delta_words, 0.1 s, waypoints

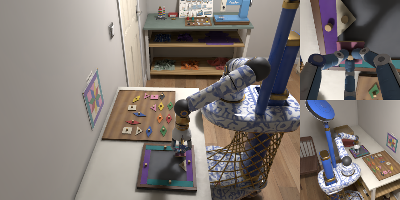R 107 861 775, -1 100 0, -84 -1 54, 7, tips 0 -11 146, 11 6 146, -10 5 146. Base. Camera 1717, -3 59 81, 100 5 0

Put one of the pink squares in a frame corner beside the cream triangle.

R down 7 away 1 close 7t500508496i490494494m511493493 B500500500
